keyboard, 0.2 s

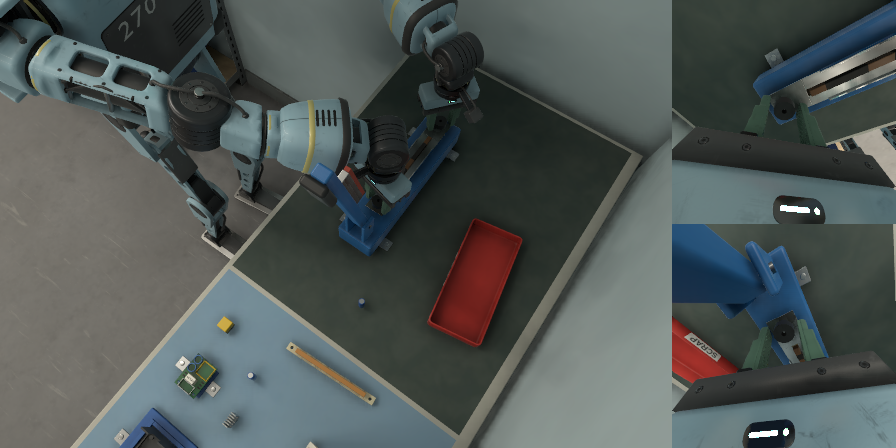R 52 966 449, -3 100 -5, -63 2 77, 37. L 195 968 637, 0 100 0, -97 0 -23, 37. Base. Camera 1055, -3 92 38, 100 4 0

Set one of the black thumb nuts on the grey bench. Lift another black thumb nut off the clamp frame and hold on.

R> d1 r1 s1 k1 e24 l1 L> e23
